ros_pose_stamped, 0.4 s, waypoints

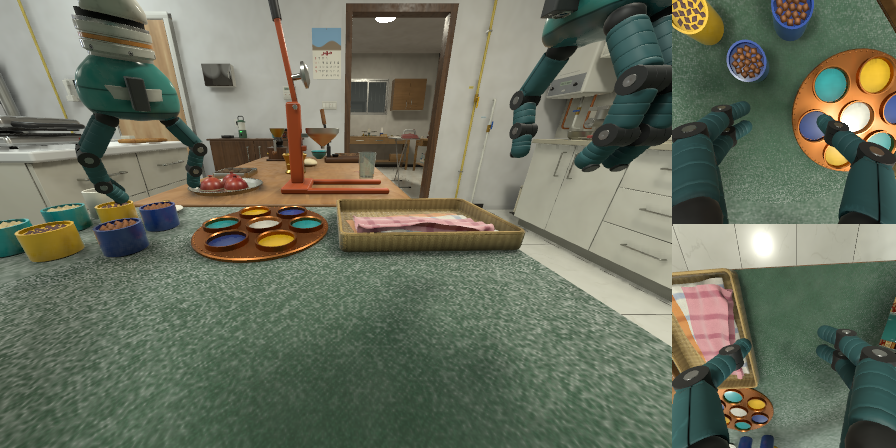R 424 -217 168, 0 0 -100, -100 -1 0, 71, tips 0 -45 145, 12 44 146, -12 44 147. L 513 255 113, 17 15 -97, 71 -71 1, 71, tips 0 45 145, 12 -44 147, -12 -43 146. Base. Head 0 22. Camera 191 0 181, 93 0 -38, 0 -100 0
right_pose: {position: {x: 0.4241, y: -0.2174, z: 0.1677}, orientation: {x: -0.709, y: 0.705, z: -0.002, w: 0.000}}
right_gripper: {position: 0.0713}
right_thumb: {thumb_x: 0.0000, thumb_y: -0.0448, thumb_z: 0.1454}
right_index: {index_x: 0.0115, index_y: 0.0436, index_z: 0.1464}
right_middle: {middle_x: -0.0115, middle_y: 0.0437, middle_z: 0.1465}
left_pose: {position: {x: 0.5134, y: 0.2545, z: 0.1131}, orientation: {x: -0.917, y: -0.382, z: -0.109, w: 0.038}}
left_gripper: {position: 0.0714}
left_thumb: {thumb_x: 0.0000, thumb_y: 0.0449, thumb_z: 0.1454}
left_index: {index_x: 0.0115, index_y: -0.0438, index_z: 0.1467}
left_middle: {middle_x: -0.0115, middle_y: -0.0433, middle_z: 0.1465}
base: {forward: 0.0000, left: 0.0000, turn_left: 0.000}
head: {pan: -0.002, tilt: 0.385}

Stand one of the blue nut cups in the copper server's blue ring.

right_pose: {position: {x: 0.4239, y: -0.2171, z: 0.1679}, orientation: {x: -0.709, y: 0.705, z: -0.003, w: 0.000}}
right_gripper: {position: 0.0719}
right_thumb: {thumb_x: 0.0000, thumb_y: -0.0451, thumb_z: 0.1454}
right_index: {index_x: 0.0115, index_y: 0.0439, index_z: 0.1464}
right_middle: {middle_x: -0.0115, middle_y: 0.0440, middle_z: 0.1465}
left_pose: {position: {x: 0.5131, y: 0.2548, z: 0.1132}, orientation: {x: -0.917, y: -0.382, z: -0.109, w: 0.037}}
left_gripper: {position: 0.0720}
left_thumb: {thumb_x: 0.0000, thumb_y: 0.0444, thumb_z: 0.1453}
left_middle: {middle_x: -0.0115, middle_y: -0.0437, middle_z: 0.1465}
base: {forward: 0.0043, left: 0.0578, turn_left: 0.003}
head: {pan: 0.000, tilt: 0.383}
